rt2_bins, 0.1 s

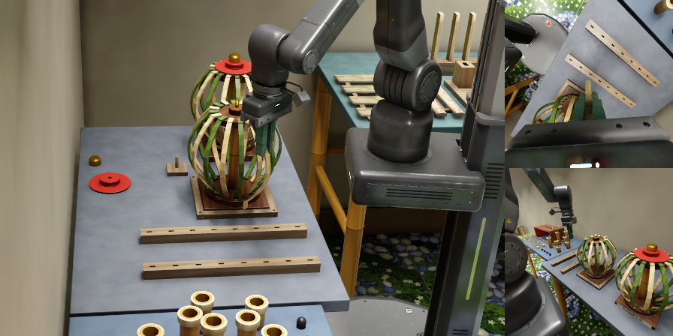R 382 247 975, 1 -2 -100, 62 79 -1, 10. Base. Camera 410 1807 1742, 0 -89 -46, -100 -2 5

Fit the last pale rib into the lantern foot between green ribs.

0 115 111 127 129 128 144 254 128 128 128
